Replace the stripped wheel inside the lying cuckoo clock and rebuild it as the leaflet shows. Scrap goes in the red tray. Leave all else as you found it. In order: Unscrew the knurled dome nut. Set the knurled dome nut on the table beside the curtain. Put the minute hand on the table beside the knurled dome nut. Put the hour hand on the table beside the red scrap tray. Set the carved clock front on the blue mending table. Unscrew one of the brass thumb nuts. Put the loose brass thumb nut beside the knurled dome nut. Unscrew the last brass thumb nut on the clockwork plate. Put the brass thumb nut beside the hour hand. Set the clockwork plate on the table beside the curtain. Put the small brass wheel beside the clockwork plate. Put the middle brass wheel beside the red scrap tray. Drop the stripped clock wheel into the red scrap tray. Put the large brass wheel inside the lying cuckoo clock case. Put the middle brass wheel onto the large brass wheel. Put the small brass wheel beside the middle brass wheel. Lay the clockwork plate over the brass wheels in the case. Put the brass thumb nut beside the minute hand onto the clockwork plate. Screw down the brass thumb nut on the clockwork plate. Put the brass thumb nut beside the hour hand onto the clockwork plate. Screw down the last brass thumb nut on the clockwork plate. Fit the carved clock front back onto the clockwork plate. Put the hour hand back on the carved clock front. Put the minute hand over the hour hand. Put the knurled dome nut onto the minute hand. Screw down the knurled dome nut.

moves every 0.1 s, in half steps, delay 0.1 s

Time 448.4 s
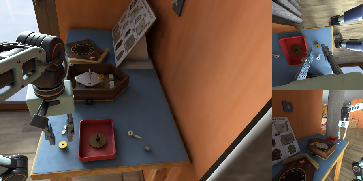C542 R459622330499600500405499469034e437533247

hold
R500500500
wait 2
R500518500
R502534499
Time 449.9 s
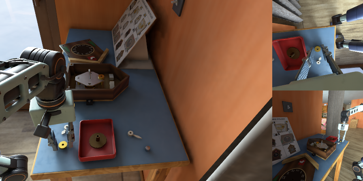C542 R459629330500600500405500469024e439537247

hold
hold
hold
hold
R500480500
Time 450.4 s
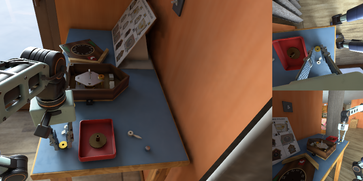C542 R460630330500600500405500470023e439537247

R500458500500498500500
R498434499499478502500e488466499
R500416500499454502500e486468498
R501404504499436502500e488470499
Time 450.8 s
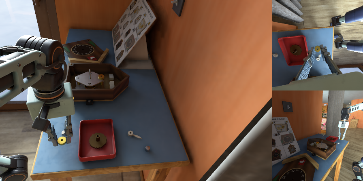C542 R460619330500600500409500459023e436530246

R499402512499422502500e496474507
R497422536499414502500e521486528
R497448565500412500500e546496552
R497472588500412500500e563504575
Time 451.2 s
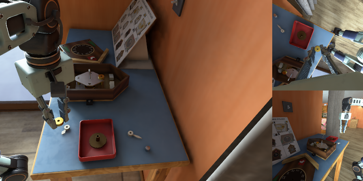C542 R459600336500600500447500415023e440527252

R494492600500418500500e568510588
R492498608500420500500e567516598
R494500608502420501500e558516600
R495500606502422501500e548516600
